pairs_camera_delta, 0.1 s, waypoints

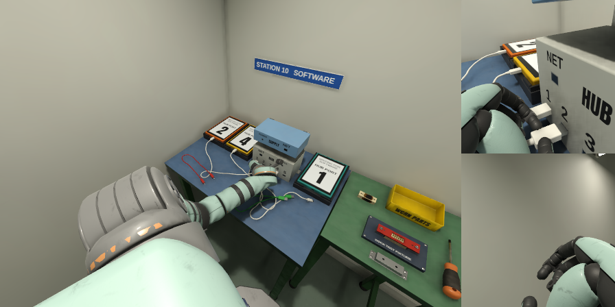R 517 291 268, 46 -11 88, 84 -26 -47, 14, tips 14 21 91, 14 58 91, 5 36 63. L 137 66 868, 44 21 87, 73 48 -49, 5, tips 15 -26 91, 15 -50 92, 6 -38 53. Base. Head 55 42. Camera 672, -4 -73 -68

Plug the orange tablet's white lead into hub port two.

R: position x=+0 y=-1 z=+1 rotation rx=+0.1 ry=-0.2 rz=-0.4 grip=-1 thumb thumb_x=+0 thumb_y=+0 thumb_z=+0 middle middle_x=+0 middle_y=+0 middle_z=+0 | L: position x=+0 y=+0 z=+1 rotation rx=+0.0 ry=+0.3 rz=+0.0 grip=-5 thumb thumb_x=+2 thumb_y=-18 thumb_z=-11 index index_x=+3 index_y=+16 index_z=-11 middle middle_x=+0 middle_y=+0 middle_z=+1 | base forward=+0 left=+0 turn_left=+0.0 | head pan=-0.8 tilt=+0.1
